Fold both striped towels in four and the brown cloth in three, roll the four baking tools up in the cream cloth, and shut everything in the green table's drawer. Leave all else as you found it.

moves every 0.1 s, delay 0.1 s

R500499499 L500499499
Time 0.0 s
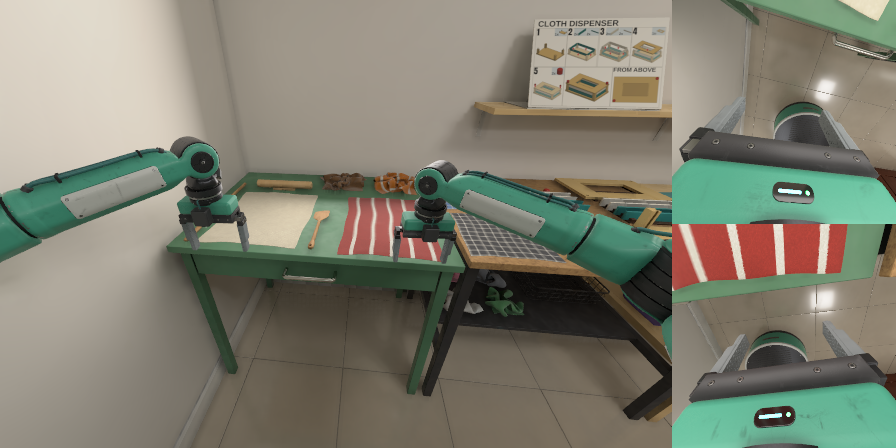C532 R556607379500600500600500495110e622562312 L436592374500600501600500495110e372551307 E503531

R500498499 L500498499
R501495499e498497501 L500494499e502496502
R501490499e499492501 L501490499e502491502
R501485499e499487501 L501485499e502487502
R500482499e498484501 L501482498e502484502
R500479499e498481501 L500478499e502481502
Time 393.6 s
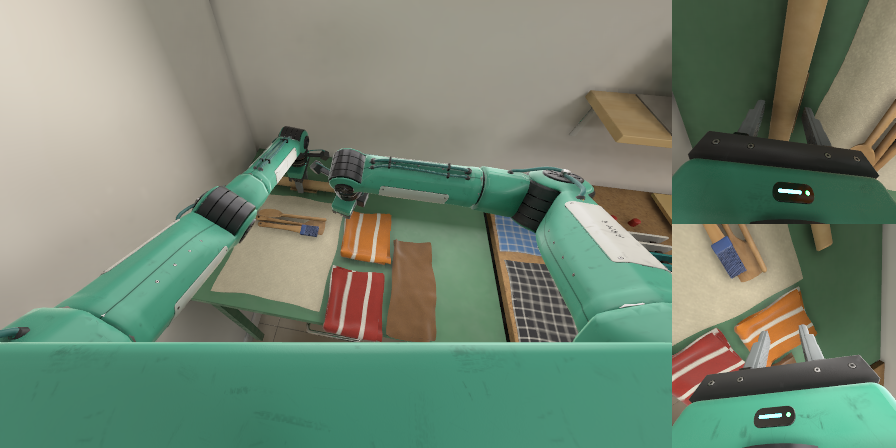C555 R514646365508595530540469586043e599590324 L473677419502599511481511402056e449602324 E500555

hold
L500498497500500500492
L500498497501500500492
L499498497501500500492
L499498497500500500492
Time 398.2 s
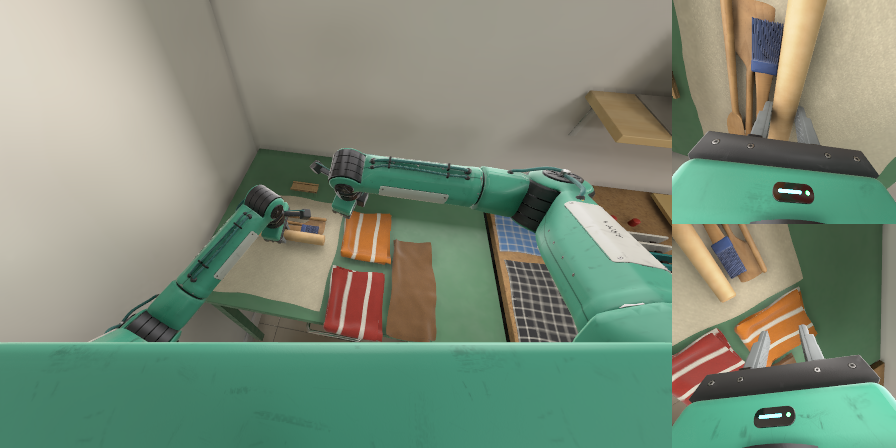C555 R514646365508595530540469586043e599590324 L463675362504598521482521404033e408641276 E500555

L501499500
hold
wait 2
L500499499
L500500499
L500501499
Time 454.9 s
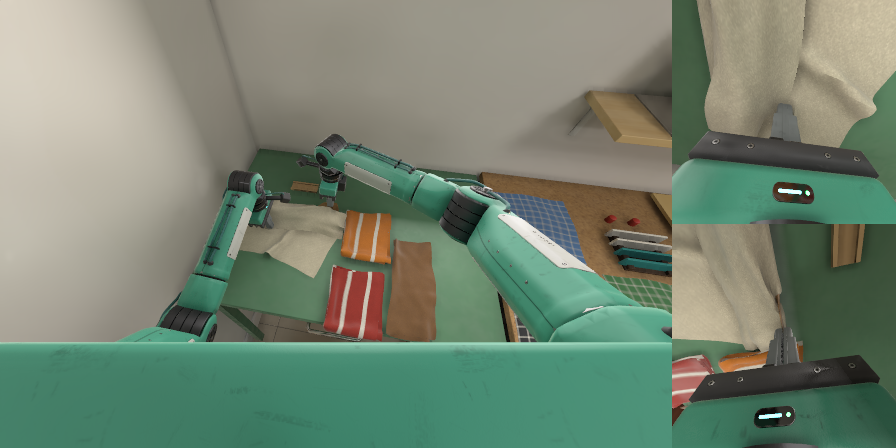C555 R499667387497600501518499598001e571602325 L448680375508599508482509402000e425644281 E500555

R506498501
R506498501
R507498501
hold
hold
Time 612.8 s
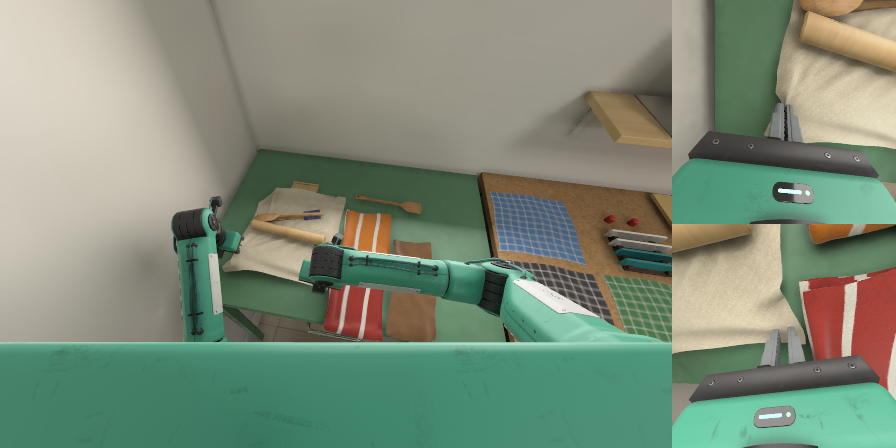C555 R490680323486597521597518482011e591630299 L427672346505597525598500482002e440655247 E500555

hold
hold
L500499499
hold
hold
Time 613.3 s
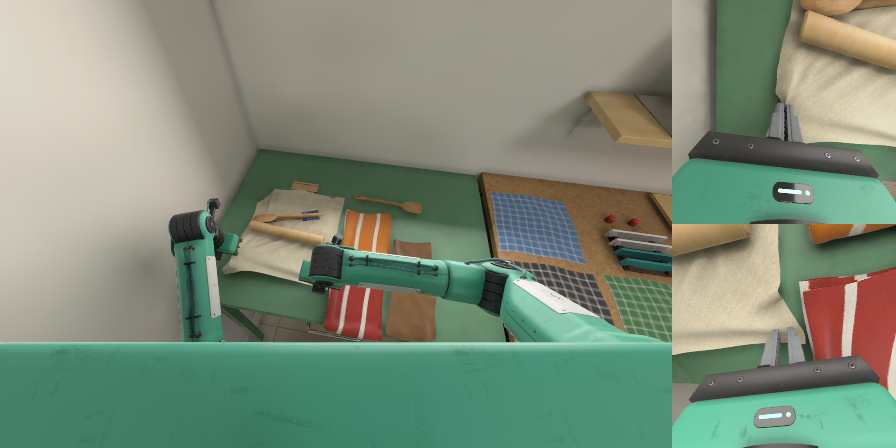C555 R490680323486597521597518482011e591630299 L426672345505597525598500482002e440655246 E500555

hold
L501500501
L501502502
L502504503499500500500
L502506503498500501500
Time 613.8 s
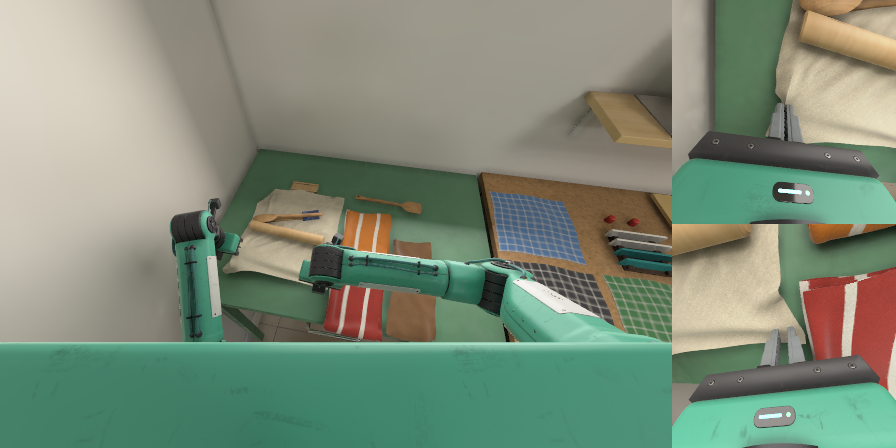C555 R490680323486597521597518482011e591630299 L427673346505597525598500482002e440655247 E500555

L502507504
L501509504499500501500
L501509503
L500507502
L499505501
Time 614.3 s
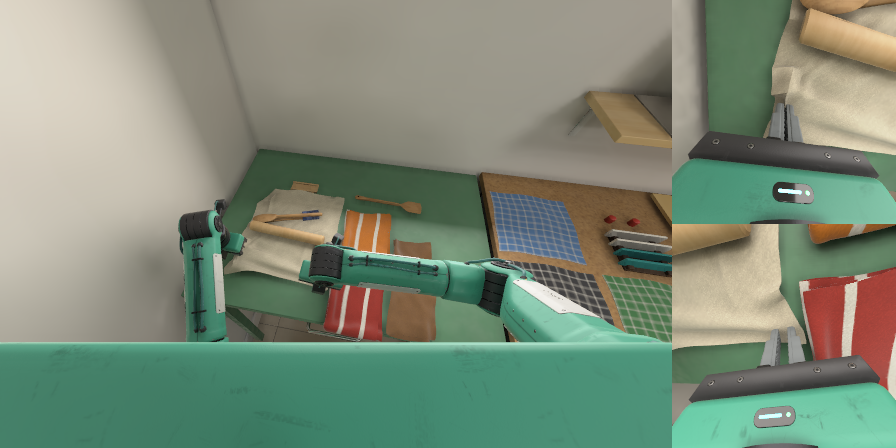C555 R490680323486597521597518482011e591630299 L428678348504597522598500482002e440655248 E500555

L499504500
hold
hold
hold
hold
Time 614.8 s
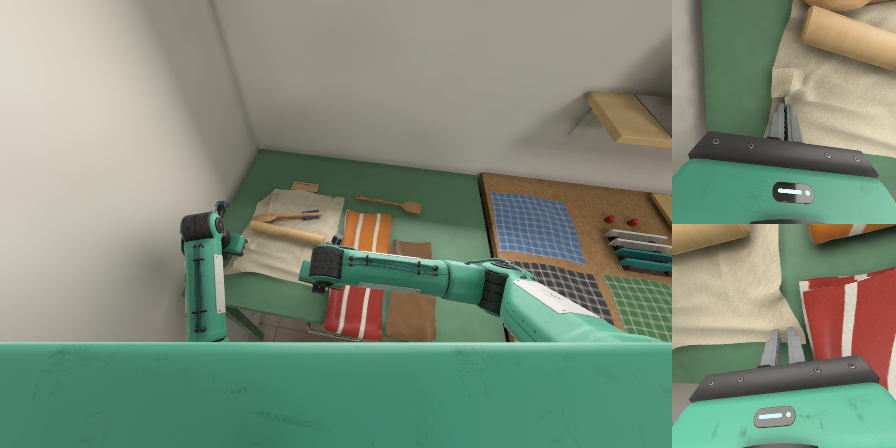C555 R490680323486597521597518482011e591630299 L427679348504597522598500482002e440655248 E500555

L500499500500500500538
hold
hold
hold
hold
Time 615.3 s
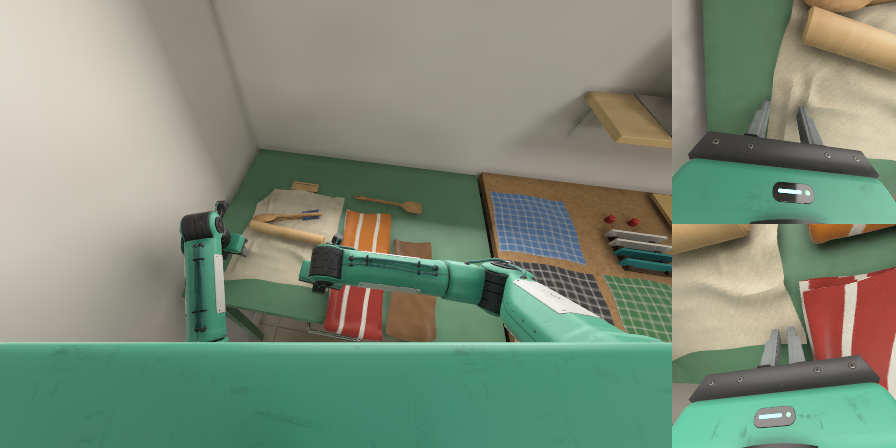C555 R491680323486597520597518482011e591630299 L427679348504597522598500482040e440655248 E500555

hold
hold
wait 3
R501497499500500500529 L500496499
R500491499 L500492499
R499484501 L500486500501500500500
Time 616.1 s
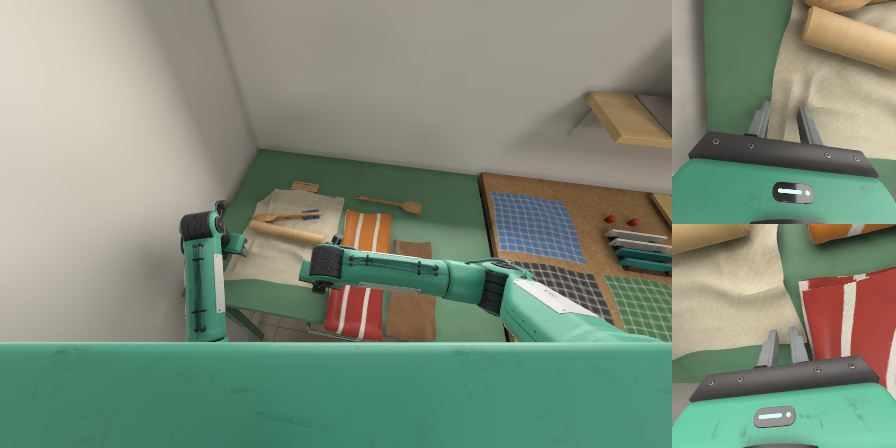C555 R491679323486597520597518482028e591630299 L427678348504597522598500482040e440655248 E500555

R500478502500500499500 L501483501
R502473505500497498500 L501480502502500499500e503499508
R504470508501493497500 L501478503503500499500e503499509
R509471512501491496500 L501478505503500500500e502498510
R513473514501491495500 L501481507503500500500
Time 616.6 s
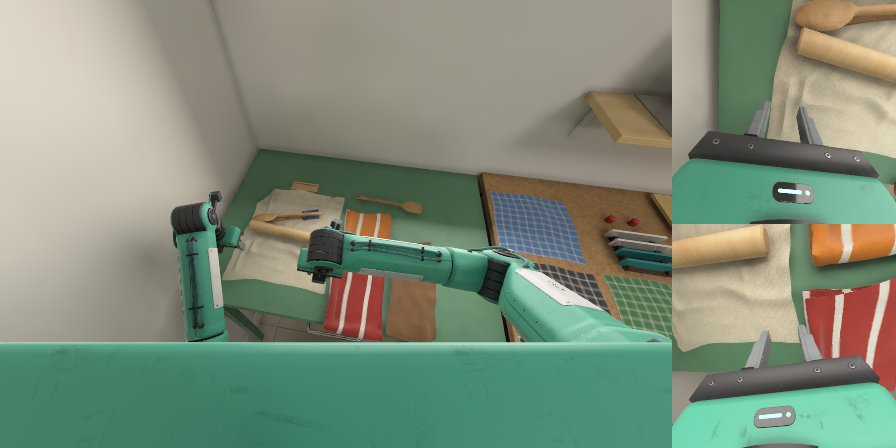C555 R492667326488597520598515489040e590626304 L427669349505596526598500482040e441655251 E500555

R517476517501492495500 L502483508503500499500
R520480518501492496500 L502485509
R521483519501492496500 L502488510502500500500
R523485520501493496500e518480509 L502490510502500500500
R523488520501493497500e519481507 L501492510503500500500
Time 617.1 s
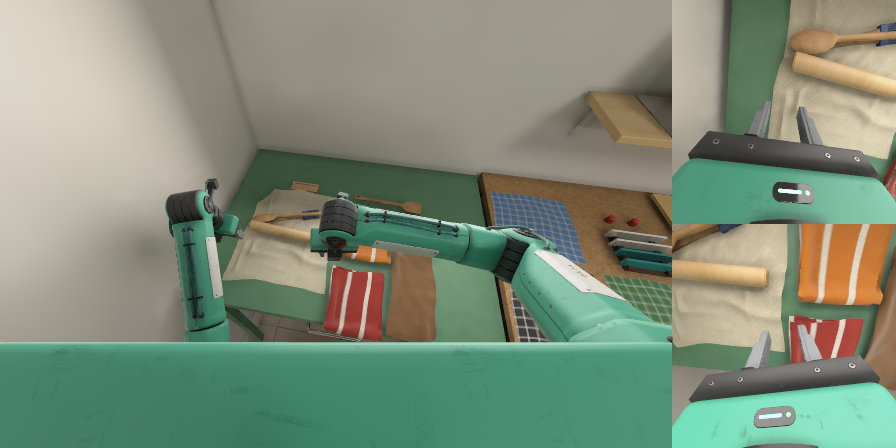C555 R501656336493598521600507504040e596616310 L428661354505595530598500482040e441654257 E500555

R524490520501494497500e520483504 L501493510
R522493517501495497500 L502496508502500500500
R519495515501496498500 L502496507
R515497511501497498500 L501498505501500499500
R510498507501497499500 L500498504
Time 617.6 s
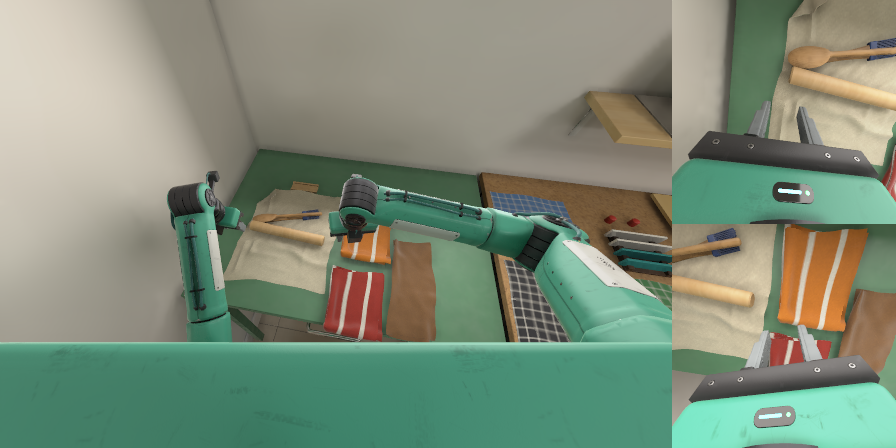C555 R513652345495598522599502514040e605608312 L429659359506594533598500482040e441653260 E500555

L500499502501500500500
R501499501500500500500 L500499500
hold
R500499499
R501499499
R502499501500498499500
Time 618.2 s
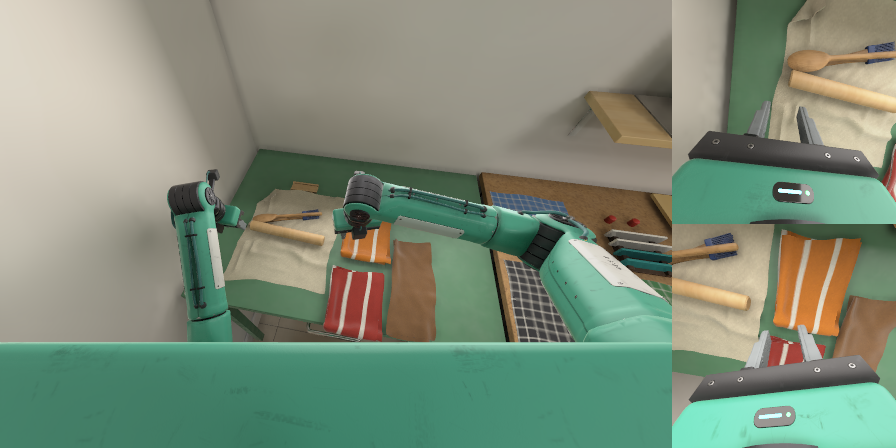C555 R514652347495597522599501515040e607607312 L429659360506594534598500482040e441653261 E500555

R504499504500495498500
R507499507500492498500
R509500510499489497500
R512500513499486496500
R514500516500485496500
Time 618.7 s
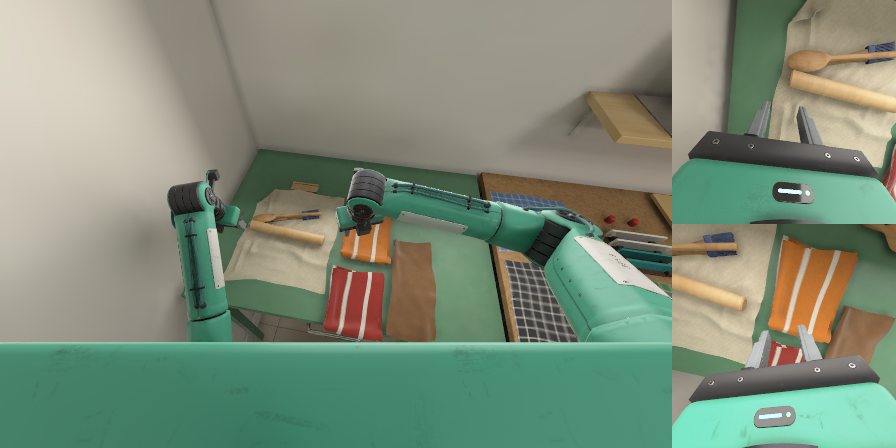C555 R517652350496598521596498527040e609604313 L429659360506594534598500482040e441653261 E500555

R515500518500484496500
R515499519499484495500
R515499519499484495500
R516500519499484495500
R516501520500484495500
